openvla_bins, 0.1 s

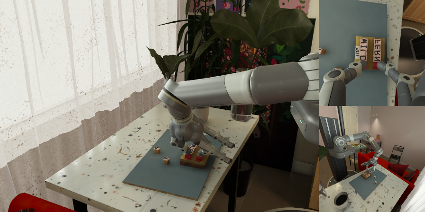R 122 156 1066, 27 67 70, 92 5 -40, 24, tips 0 -24 175, 30 125 157, 0 23 178, -30 125 157. Camera 615, -2 -93 -37

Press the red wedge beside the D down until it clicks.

128 131 129 128 128 128 43 128 128 128 128 128 128 128 128 128 128 128 128
